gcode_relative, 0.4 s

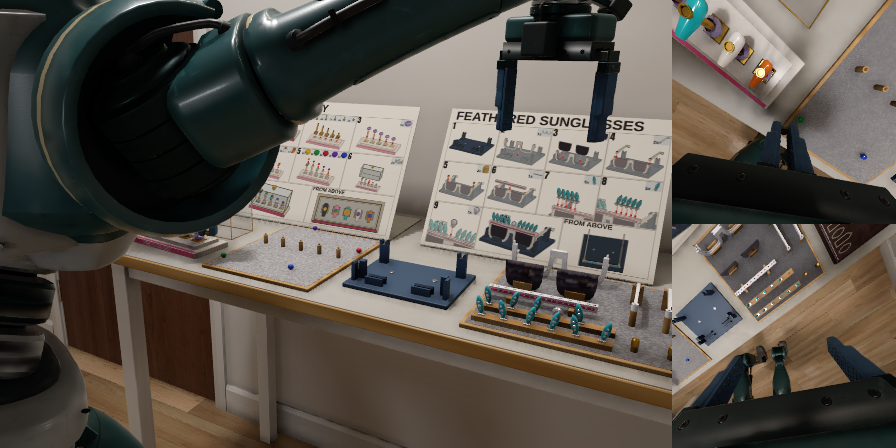R 489 -257 297, 0 0 -100, 0 -100 0, 110. L 313 307 64, 0 -1 -100, 72 -69 1, 10. Base. Camera -120 -647 376, 58 76 -28, 79 -61 1

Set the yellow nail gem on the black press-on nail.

T2 G91 G1 X-11.5 Y78.5 Z35.5 A0.2 B0.0 C0.5 S0.2
